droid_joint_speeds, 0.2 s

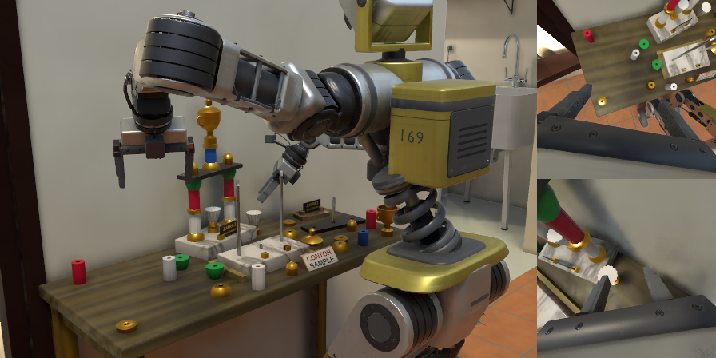R joints 48 39 -56 86 66 -52 -12, 571 -146 102, 45 46 -77, 71 -70 0, 56. L joints 46 115 -45 137 105 -55 -2, 317 341 276, 37 -20 -91, -48 -88 0, 110. Torso joints 367. Base. Camera -617 893 532, 72 -65 -24, -67 -74 -1

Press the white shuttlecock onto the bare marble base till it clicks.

[0.11, -0.10, 0.00, -0.30, 0.67, -0.16, -1.09, 0.49, 0.00, 0.00, 0.00, 0.00, 0.00, 0.00, 0.00, 0.00, 0.000, 0.000, 0.000, 0.00]
